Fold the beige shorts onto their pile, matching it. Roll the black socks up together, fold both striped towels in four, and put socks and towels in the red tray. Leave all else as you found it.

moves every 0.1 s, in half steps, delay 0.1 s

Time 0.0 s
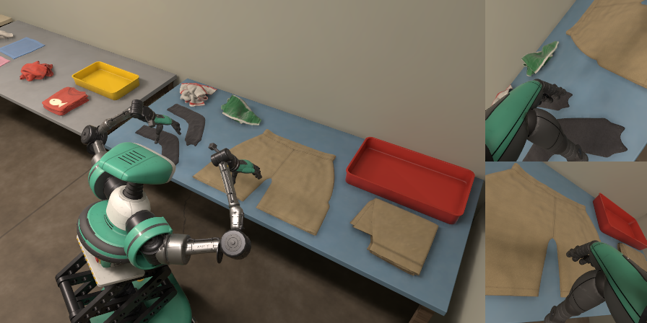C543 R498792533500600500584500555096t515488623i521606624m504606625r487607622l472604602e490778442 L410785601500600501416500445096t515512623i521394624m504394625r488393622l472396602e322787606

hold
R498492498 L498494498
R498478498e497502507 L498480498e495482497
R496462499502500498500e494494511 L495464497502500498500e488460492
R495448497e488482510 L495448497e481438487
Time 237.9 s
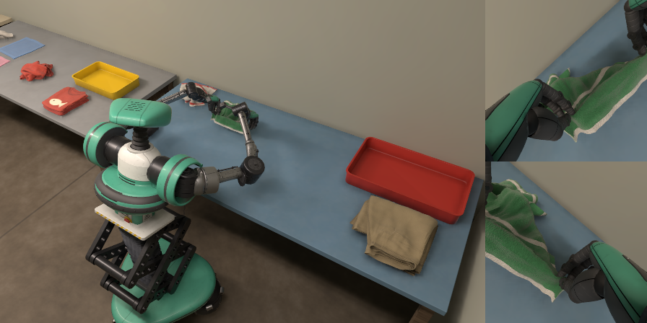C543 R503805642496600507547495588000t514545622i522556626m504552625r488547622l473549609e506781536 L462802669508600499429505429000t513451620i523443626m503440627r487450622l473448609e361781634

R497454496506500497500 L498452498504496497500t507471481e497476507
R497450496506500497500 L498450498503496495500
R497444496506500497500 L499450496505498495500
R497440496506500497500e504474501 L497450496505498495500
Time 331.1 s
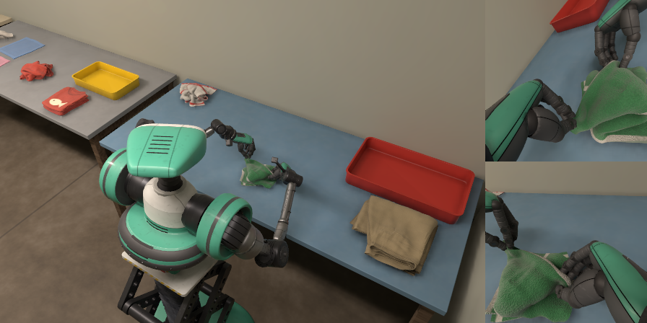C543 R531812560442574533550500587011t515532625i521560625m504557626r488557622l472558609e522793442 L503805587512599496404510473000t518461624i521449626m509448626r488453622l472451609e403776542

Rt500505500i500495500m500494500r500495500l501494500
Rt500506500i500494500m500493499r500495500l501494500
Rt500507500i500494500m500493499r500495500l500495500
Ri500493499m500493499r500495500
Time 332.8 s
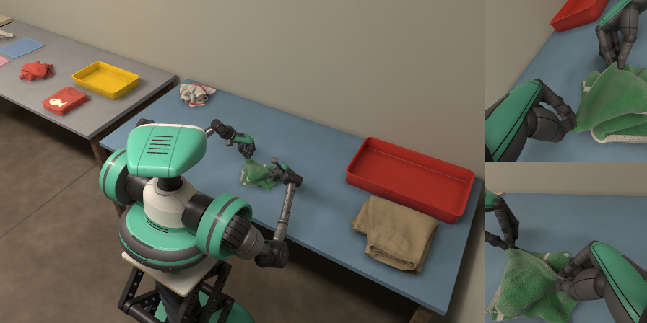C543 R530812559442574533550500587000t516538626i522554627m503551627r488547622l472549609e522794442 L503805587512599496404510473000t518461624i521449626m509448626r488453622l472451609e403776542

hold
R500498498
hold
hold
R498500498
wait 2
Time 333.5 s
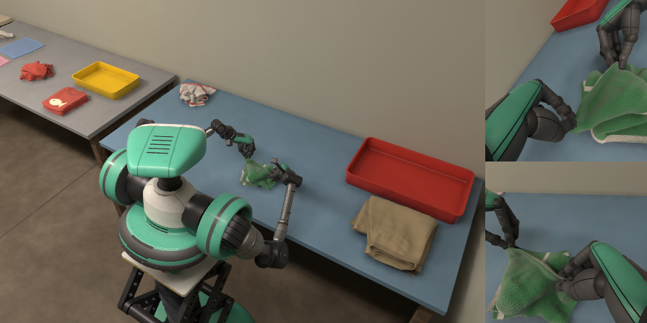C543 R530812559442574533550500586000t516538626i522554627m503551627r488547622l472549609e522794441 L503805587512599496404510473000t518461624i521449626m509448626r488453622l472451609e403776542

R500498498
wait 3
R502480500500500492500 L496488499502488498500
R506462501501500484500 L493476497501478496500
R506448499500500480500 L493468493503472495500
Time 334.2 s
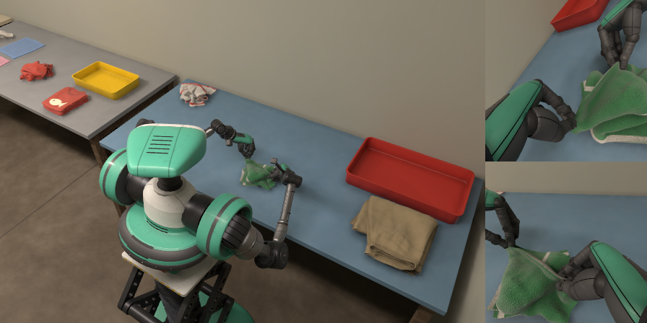C543 R530811558443575533550499586000t516538626i522554627m503551627r488547622l472549609e522794441 L503804587512599497405511471000t518461624i521449626m509448626r488453622l472451609e403777542

R506450497498502478500 L493466493503472495500
R507448497498502478500 L493466493501470496500
R508450499498502478500 L493466493501470496500
R506450497497502476500 L494464491503472495500
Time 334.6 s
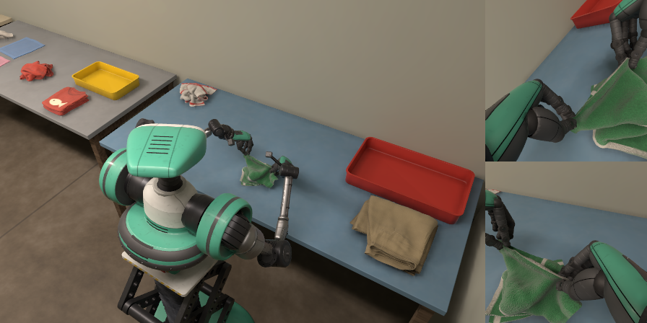C543 R532802558456583534551492586000t516539626i522554627m503551627r488547622l472549609e525792442 L501798586516599501413514453000t518461624i521449626m509448626r488453622l472451609e399778541

R505450495497502474500 L492464489503476495500
R505448493499502472500 L492462489503476493500
R505450493499504472500 L492462489503476493500
R507450493499504472500e520480508 L491460487503476495500
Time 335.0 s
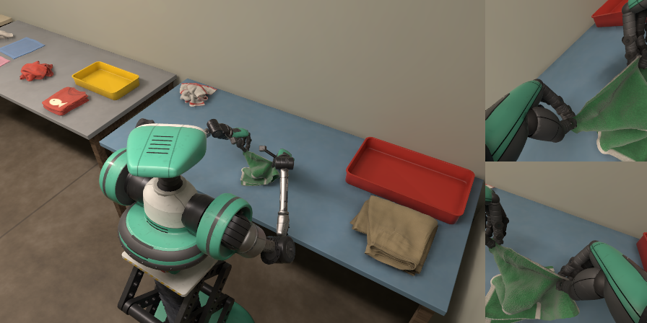C543 R533792557471590533550485585000t517539625i522554627m503551627r488547622l472549609e528789444 L500791584519598506424519438000t518461624i521449626m509448626r488453622l472451609e398780539

R507454493497504474500 L490462490503478495500
R507468495499502482500 L493474493502486498500
R506486497499502492500 L494492499502494500500
L496500503
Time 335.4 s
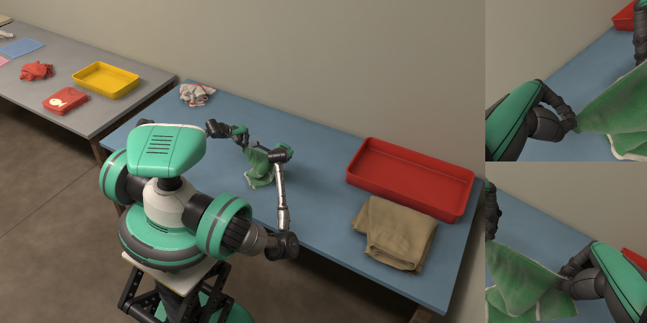C543 R534784556488594532549477584000t517539625i522555627m503551627r488547622l472549609e531786446 L499784582522597510434523428000t518461624i521449626m509448626r488453622l472451609e399780539

hold
R504500497
hold
L496500503
R501482496502500498500 L498484498502498500500
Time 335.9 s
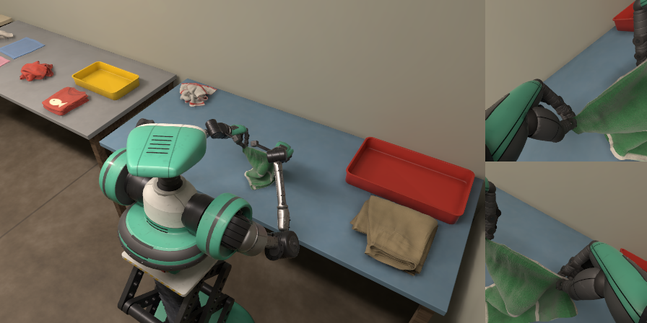C543 R534783556489594532549477584000t517539625i522555627m503551627r488547622l472549609e531786446 L499784582522597511435523428000t518461624i521449626m509448626r488453622l472451609e399781538

R499460492505500493500 L497460493506498497500
R498442488506500489500 L497444486507496493500
R495440485506500487500 L497442482509496492500
R493440485506500489500 L496444480509498492500
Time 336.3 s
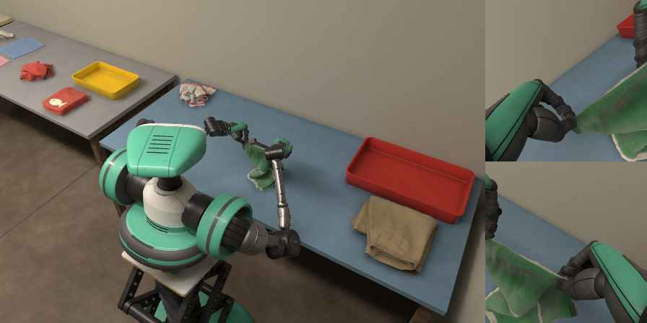C543 R534775555494594535547472583000t517540625i522555627m503551627r488547622l472549609e532785446 L499776580526596514437528427000t518461624i521449626m509447626r488453622l472451609e399780539

R493444485506500489500 L494442481509500492500
R493442483506500491500 L494444481507500493500e502488512
R490442480506500491500 L494444479505500493500
R492444477507500493500 L491444475505500495500
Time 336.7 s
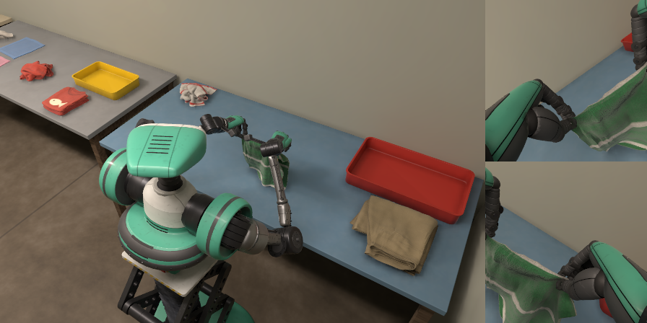C543 R533764552501592539545465582000t517540625i522555627m503551627r488547622l472549609e534783448 L498764576531593520440535428000t518461624i521449626m509448626r488453622l472451609e400779540

R491444475507500493500 L489444474505500495500
R491446473505500493500 L489444472507500493500
R491448473505500493500 L489448472505502493500
R494462481503500495500 L490462481503502495500
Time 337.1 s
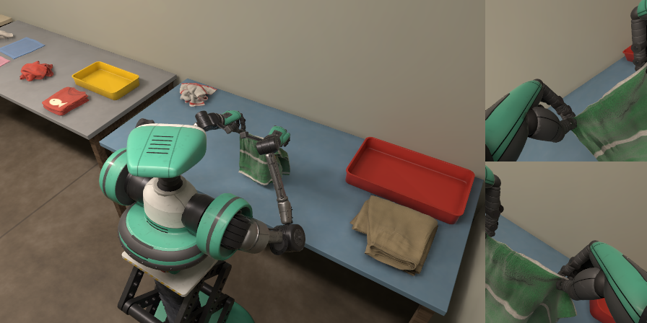C543 R531753547506590542544459580000t517540625i522555627m503551627r488547622l472549609e536781449 L497753571535591523441541430000t518461624i521449626m509448626r488453622l472451609e401777542

R498482490 L496484491
hold
hold
hold
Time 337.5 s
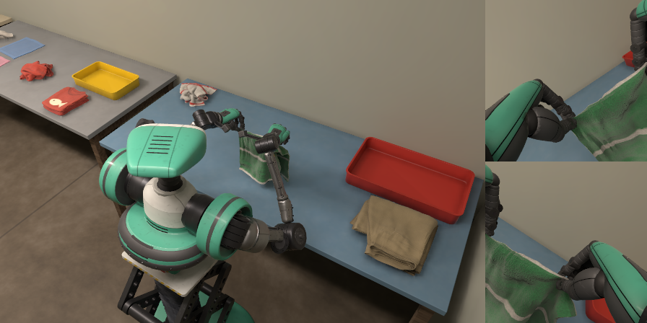C543 R531750545507590543543458580000t517540625i522555627m503551627r488548622l472549609e537779450 L496750569536590524441542431000t518461624i521449626m509448626r488453622l472451609e402776543

L498498500
hold
hold
hold
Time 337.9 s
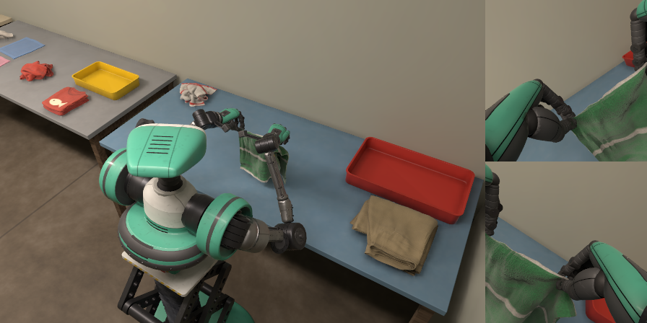C543 R531750545507590543543458580000t517540625i522555627m503551627r488548622l472549609e537779450 L496750569536590524441542431000t518461624i521449626m509448626r488453622l472451609e402776543

hold
hold
hold
hold
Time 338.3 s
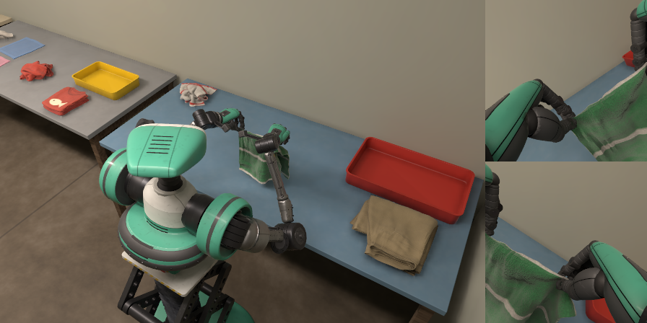C543 R531750545507590543543458580000t517540625i522555627m503551627r488548622l472549609e537779450 L496750569536590524441542431000t518461624i521449626m509448626r488453622l472451609e402776543

hold
L500500500
hold
hold
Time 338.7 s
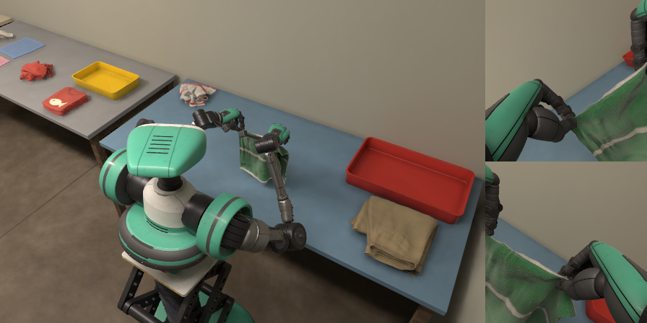C543 R531750545507590543543458580000t517540625i522555627m503551627r488548622l472549609e537779450 L496750569536590524441542431000t518461624i521449626m509448626r488453622l472451609e402776543

hold
hold
hold
hold
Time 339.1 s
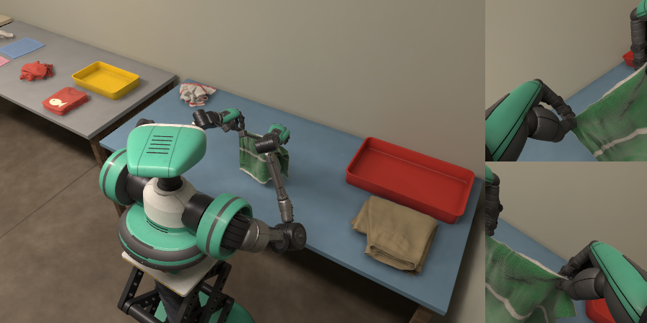C543 R531750545507590543543458580000t517540625i522555627m503551627r488548622l472549609e537779450 L496750569536590524441542431000t518461624i521449626m509448626r488453622l472451609e402776543

hold
hold
hold
hold
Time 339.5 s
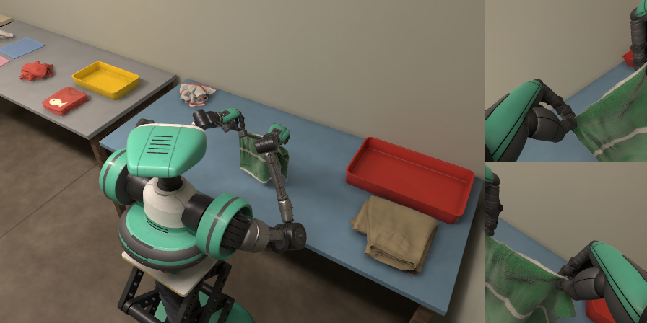C543 R531750545507590543543458580000t517540625i522555627m503551627r488548622l472549609e537779450 L496750569536590524441542431000t518461624i521449626m509448626r488453622l472451609e402776543

hold
hold
hold
hold
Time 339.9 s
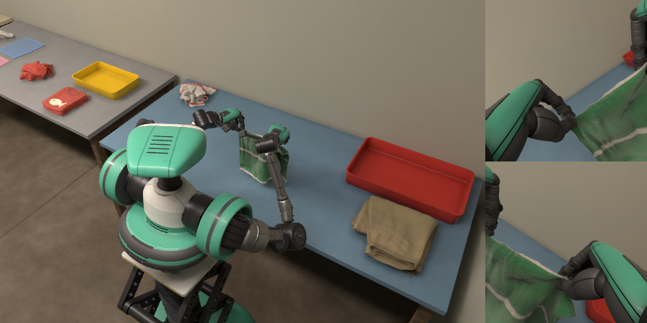C543 R531750545507590543543458580000t517540625i522555627m503551627r488548622l472549609e537779450 L496750569536590524441542431000t518461624i521449626m509448626r488453622l472451609e402776543

hold
hold
hold
hold
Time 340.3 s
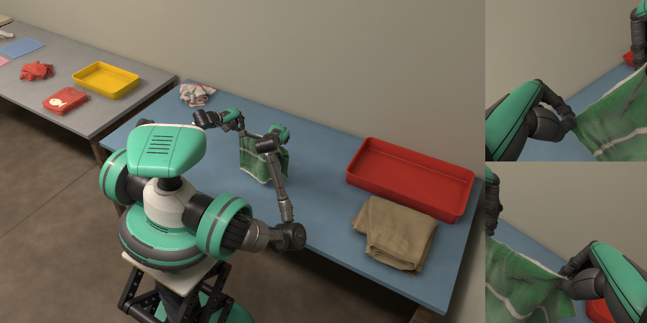C543 R531750545507590543543458580000t517540625i522555627m503551627r488548622l472549609e537779450 L496750569536590524441542431000t518461624i521449626m509448626r488453622l472451609e402776543

hold
hold
hold
hold
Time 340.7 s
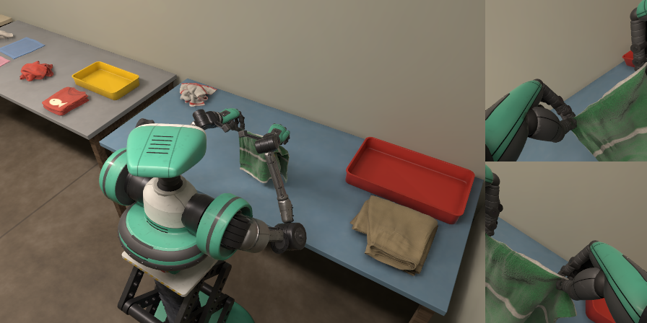C543 R531750545507590543543458580000t517540625i522555627m503551627r488548622l472549609e537779450 L496750569536590524441542431000t518461624i521449626m509448626r488453622l472451609e402776543

hold
hold
hold
hold
